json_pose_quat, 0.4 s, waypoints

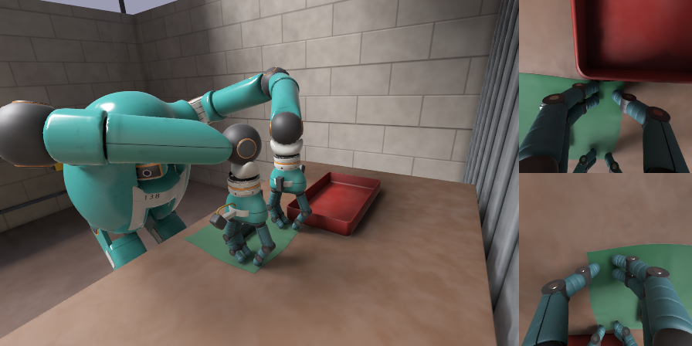R 580 -98 17, 0 1 -100, -100 -1 0, 17, tips 0 -17 145, 12 17 146, -12 17 146. L 578 56 17, 1 1 -100, 100 3 1, 17, tips 0 18 145, 12 -16 146, -12 -16 146. Base. Camera 879 -434 358, -58 74 -34, 80 60 -5
{"right": {"position": [0.580, -0.098, 0.017], "rotation": [0.004, -0.710, 0.705, 0.001], "gripper": 0.017, "thumb": [0.000, -0.017, 0.145], "index": [0.012, 0.017, 0.146], "middle": [-0.012, 0.017, 0.146]}, "left": {"position": [0.578, 0.056, 0.017], "rotation": [0.001, 0.697, 0.717, 0.005], "gripper": 0.017, "thumb": [0.000, 0.018, 0.145], "index": [0.012, -0.016, 0.146], "middle": [-0.012, -0.016, 0.146]}, "base": [0.000, 0.000, 0.000]}

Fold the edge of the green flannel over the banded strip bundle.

{"right": {"position": [0.576, -0.098, 0.014], "rotation": [0.001, -0.710, 0.704, 0.003], "gripper": 0.006, "thumb": [0.000, -0.011, 0.145], "index": [0.012, 0.011, 0.147], "middle": [-0.012, 0.010, 0.147]}, "left": {"position": [0.575, 0.056, 0.014], "gripper": 0.007, "thumb": [0.000, 0.013, 0.145], "index": [0.012, -0.011, 0.146], "middle": [-0.012, -0.011, 0.146]}}
